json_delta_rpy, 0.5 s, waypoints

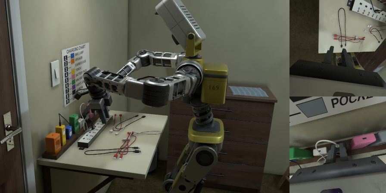R 623 -68 93, 67 -1 -74, 0 -100 2, 13. L 374 316 213, -10 -34 -93, 1 -94 35, 27. Base. Camera -22 1434 672, 19 -94 -29, -98 -21 3

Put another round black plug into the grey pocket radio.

{"right": {"position": {"x": -7.3, "y": 0.4, "z": 6.6}, "grip": 0.19}, "left": {"position": {"x": 0.3, "y": 0.2, "z": -0.3}}, "base": {"forward": 0.0, "left": -0.1, "turn_left": 0.0}}
